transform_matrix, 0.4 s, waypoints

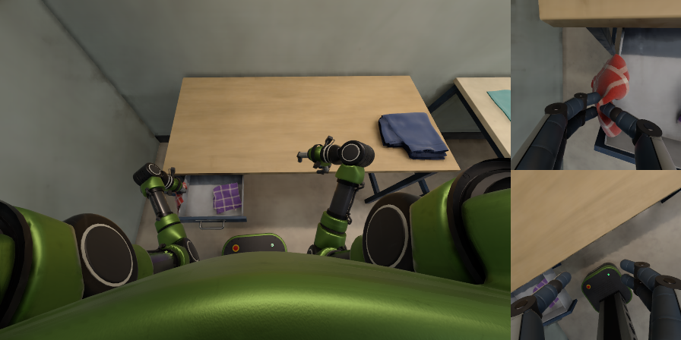R 414 -257 1032, 20 0 -98, -49 -87 -10, 70, tips 0 -44 145, 12 42 146, -12 43 147. L 410 376 828, 5 26 -96, -6 -96 -26, 0, tips 0 13 144, 12 -2 146, -12 -3 145. Base. Camera 93 -4 1706, 42 -3 -91, -8 -100 0
right matrix: 0.850 -0.488 0.199 0.414 -0.498 -0.867 -0.001 -0.257 0.173 -0.098 -0.980 1.032; gripper: 0.070; thumb: 0.000 -0.044 0.145; index: 0.012 0.042 0.146; middle: -0.012 0.043 0.147
left matrix: 0.997 -0.058 0.048 0.410 -0.068 -0.963 0.260 0.376 0.031 -0.262 -0.964 0.828; gripper: 0.000; thumb: 0.000 0.013 0.144; index: 0.012 -0.002 0.146; middle: -0.012 -0.003 0.145
base: 0.000 0.000 0.000

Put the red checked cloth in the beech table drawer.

right matrix: 0.850 -0.488 0.199 0.414 -0.498 -0.867 0.000 -0.257 0.172 -0.099 -0.980 1.032; thumb: 0.000 -0.044 0.146; index: 0.012 0.043 0.146
left matrix: 0.997 -0.058 0.051 0.408 -0.069 -0.964 0.257 0.312 0.034 -0.260 -0.965 0.820; thumb: 0.000 0.002 0.139; index: 0.012 0.007 0.141; middle: -0.012 0.005 0.141
